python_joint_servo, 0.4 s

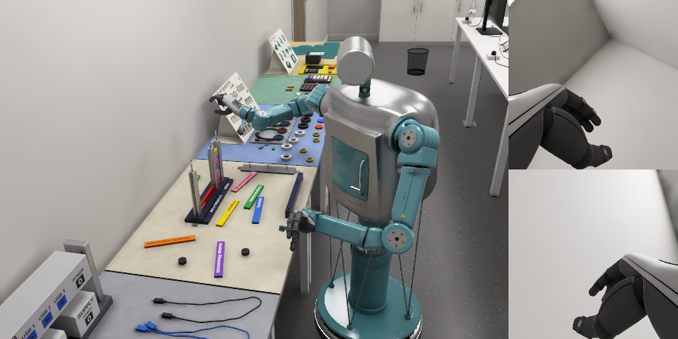R joints -34 58 35 136 -44 -80 75, 378 -601 344, 40 -87 -29, 28 -19 94, 23, tips 15 20 125, 15 73 125, 6 44 74. L joints 35 21 -57 99 94 98 -101, 542 236 221, 70 70 -17, -13 -12 -98, 32, tips 14 -23 125, 21 -70 125, 4 -70 125. Torso joints 265. Base. Camera 1105 1110 1005, -41 -78 -47, -87 49 -6
right.servo_j([-0.599, 1.005, 0.618, 2.374, -0.760, -1.402, 1.309])
right.gripper.move(0.023)
right.move_thumb(0.015, 0.020, 0.125)
right.move_index(0.015, 0.073, 0.125)
right.move_middle(0.006, 0.044, 0.074)
left.servo_j([0.607, 0.361, -1.000, 1.734, 1.645, 1.704, -1.768])
left.gripper.move(0.032)
left.move_thumb(0.014, -0.023, 0.125)
left.move_index(0.021, -0.070, 0.125)
left.move_middle(0.004, -0.070, 0.125)
torso.move(0.265)
base.move(0.000, 0.000, 0.000)

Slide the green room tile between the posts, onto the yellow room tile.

right.servo_j([-0.432, 1.112, 0.585, 2.319, -0.492, -1.669, 1.095])
left.servo_j([0.607, 0.361, -1.000, 1.734, 1.645, 1.704, -1.767])
left.move_middle(0.005, -0.070, 0.125)
